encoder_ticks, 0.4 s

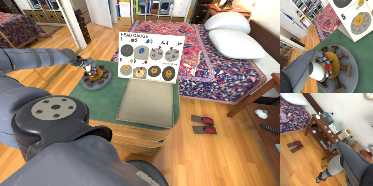R joints 113 43 -94 108 -107 103 -83, 539 -211 293, -1 0 -100, 80 -60 0, 96, tips 15 -12 123, 21 106 124, 4 106 125, -13 107 122, -28 104 102. L joints 64 111 -89 99 74 -31 33, 345 667 66, -1 0 -100, -85 -52 0, 18, tips 15 -30 124, 23 -63 125, 7 -62 125, -10 -42 56, -22 -41 51. Torso joints 597. Base. Camera 109 50 554, 49 41 -77, 64 -77 0
3338,2533,982,3278,836,3220,1100,96,15,-12,123,21,106,124,4,106,125,-13,107,122,-28,104,102,2771,3311,1030,3174,2895,1694,2426,18,15,-30,124,23,-63,125,7,-62,125,-10,-42,56,-22,-41,51,597,0,0,2048

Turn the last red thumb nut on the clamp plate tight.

3338,2533,982,3278,835,3219,1100,96,15,-12,123,21,106,124,4,106,125,-13,107,122,-28,104,102,2848,3294,975,3062,3346,1675,1751,3,15,-43,120,22,-57,124,6,-55,123,-10,-42,56,-21,-41,51,598,0,0,2048
